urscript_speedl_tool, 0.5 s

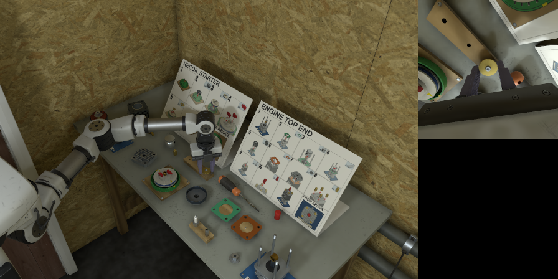R -15 1012 1029, 0 100 0, 98 0 21, 35. Base. Camera 1886, 0 64 77, 100 0 0

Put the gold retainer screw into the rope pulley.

speedl(in_tool([-0.005, -0.103, -0.090, 0.00, -0.01, -0.49]), a=5)
rq_move(254)
set_base([0.000, 0.000, 0.000])
